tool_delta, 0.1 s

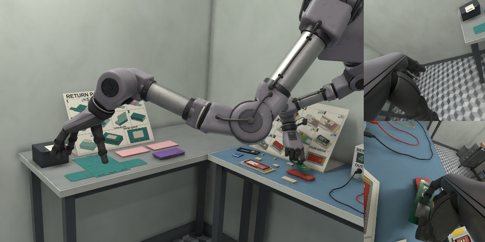R 517 567 1536, 9 99 11, 7 10 -99, 12, tips 15 27 108, 22 64 109, 5 45 63, -12 43 56, -28 40 51. L -236 341 916, 0 100 0, 93 0 -36, 96, tips 15 12 123, 26 -105 124, 5 -106 125, -16 -106 122, -40 -102 103. Base. Camera 607, 1 25 97, 100 -4 0

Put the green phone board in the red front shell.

R476497496501506551488t501506498i500495498m500500500r500499501l500500500 L500500500500500500500t500500500 B500500500
